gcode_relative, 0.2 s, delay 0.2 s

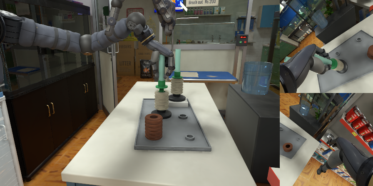R 587 -84 343, 0 0 -100, 100 0 0, 96, tips 15 -12 123, 21 106 124, 4 106 125, -13 107 122, -28 104 102. L 643 280 177, -2 0 -100, -100 0 2, 15, tips 15 -28 124, 23 -58 125, 6 -59 125, -10 -43 56, -22 -41 51. Camera 630 -510 337, -9 95 -28, 100 9 -2

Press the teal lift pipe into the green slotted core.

T2 G91 G1 X0.0 Y0.0 Z-7.4 A0.0 B0.0 C0.0 S0.5
